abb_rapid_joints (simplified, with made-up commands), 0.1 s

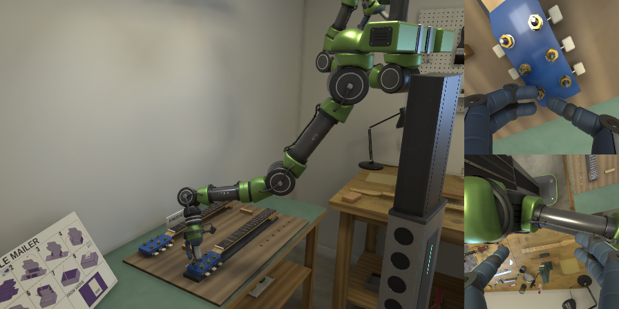R joints 14 93 114 9 104 -9, 222 -273 1747, -17 4 -98, 99 0 -17, 90, tips 0 -54 146, 12 53 147, -12 53 147. L joints 34 25 55 -31 -98 -58, 469 539 927, 7 -2 -100, -91 42 -7, 10, tips 0 14 129, 12 -13 131, -12 -13 131. Torso joints 836. Base. Camera -456 1314 1672, 66 -70 -27, -72 -69 1
T_ROB_R: MoveAbsJ [14.2,92.7,114.1,9.3,103.8,-8.7], v10, fine, tool0;
T_ROB_R: g_MoveTo 90.0;
T_ROB_R: Set_thumb [0.0,-54.0,145.8];
T_ROB_R: Set_index [11.5,53.0,146.8];
T_ROB_R: Set_middle [-11.5,53.0,146.8];
T_ROB_L: MoveAbsJ [34.0,25.2,54.5,-30.7,-98.2,-57.6], v10, fine, tool0;
T_ROB_L: g_MoveTo 10.3;
T_ROB_L: Set_thumb [0.0,14.3,129.4];
T_ROB_L: Set_index [11.5,-13.3,131.0];
T_ROB_L: Set_middle [-11.5,-12.9,130.5];
Set_torso [835.5];
Set_base [0.0,0.0,0.0];

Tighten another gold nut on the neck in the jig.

T_ROB_R: MoveAbsJ [14.3,92.8,114.2,9.4,103.7,-8.7], v10, fine, tool0;
T_ROB_R: g_MoveTo 90.1;
T_ROB_R: Set_thumb [0.0,-54.3,145.8];
T_ROB_R: Set_index [11.5,52.6,146.8];
T_ROB_R: Set_middle [-11.5,52.6,146.8];
T_ROB_L: MoveAbsJ [36.6,23.6,57.9,-17.7,-108.1,-28.6], v600, fine, tool0;
T_ROB_L: Set_thumb [0.0,13.9,129.5];
T_ROB_L: Set_index [11.5,-13.4,130.2];
T_ROB_L: Set_middle [-11.5,-12.6,130.0];
Set_base [0.0,-0.1,0.0];
